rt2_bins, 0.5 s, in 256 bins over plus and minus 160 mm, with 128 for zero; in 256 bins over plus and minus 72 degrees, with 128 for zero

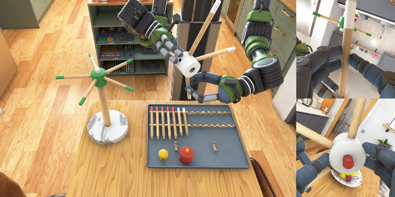R 692 -188 1396, 88 47 -5, 40 -69 61, 42, tips 0 -28 144, 12 31 147, -12 31 146. L 683 -153 1292, -25 -96 -13, 94 -21 -27, 5, tips 0 11 143, 12 -11 145, -12 -11 146. Base. Camera 1234 -270 1762, -72 -2 -69, -3 100 0

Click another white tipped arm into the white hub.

0 126 130 120 128 128 128 200 128 128 129 128 127 127 128 127 127 130 126 139 128 128 128 255 128 128 128 128 128 128 128 128 128 128 128 128
